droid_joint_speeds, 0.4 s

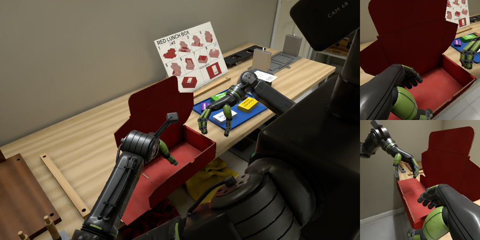R joints 22 33 -10 101 95 -86 -12, 401 -138 914, -40 53 -74, 63 75 20, 60, tips 15 9 124, 21 84 126, 4 84 125, -13 84 122, -28 87 109. L joints 42 47 -50 125 54 -63 63, 421 62 923, -14 -52 -84, -98 21 4, 60, tips 15 -9 124, 21 -84 125, 4 -84 125, -13 -85 122, -28 -87 109. Torso joints 403. Base. Camera -58 435 1482, 61 -54 -58, -68 -73 -3

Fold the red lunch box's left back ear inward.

[0.33, -0.07, -0.32, 0.07, -0.25, -0.14, -0.26, 0.38, 0.000, 0.000, 0.000, 0.000, 0.000, 0.000, 0.000, 0.000, 0.000, 0.000, 0.000, 0.000, 0.000, 0.000, 0.000, -0.34, 0.53, 0.27, -0.25, 0.61, 0.75, -0.43, 0.37, 0.000, 0.000, 0.000, 0.000, 0.000, 0.000, 0.000, 0.000, 0.000, 0.000, 0.000, 0.000, 0.000, 0.000, 0.000, 0.002, 0.000, 0.000, 0.000]
